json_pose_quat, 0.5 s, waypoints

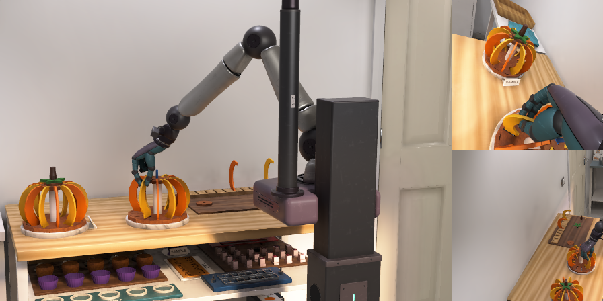R 444 420 150, -5 2 -100, 68 74 -2, 3, tips 15 38 124, 24 56 125, 6 55 125, -10 41 61, -22 40 56. Base. Camera -1805 968 637, 93 -34 -17, -34 -94 0
{"arm": {"position": [0.444, 0.420, 0.150], "rotation": [0.026, -0.363, -0.931, 0.000], "gripper": 0.003, "thumb": [0.015, 0.038, 0.124], "index": [0.024, 0.056, 0.125], "middle": [0.006, 0.055, 0.125], "ring": [-0.010, 0.041, 0.061], "little": [-0.022, 0.040, 0.056]}, "base": [0.000, 0.000, 0.000]}

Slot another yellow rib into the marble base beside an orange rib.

{"arm": {"position": [0.444, 0.421, 0.145], "rotation": [0.027, -0.364, -0.931, 0.000], "gripper": 0.000, "thumb": [0.016, 0.042, 0.123], "index": [0.023, 0.053, 0.125], "middle": [0.006, 0.054, 0.125], "ring": [-0.011, 0.041, 0.061], "little": [-0.021, 0.040, 0.056]}}
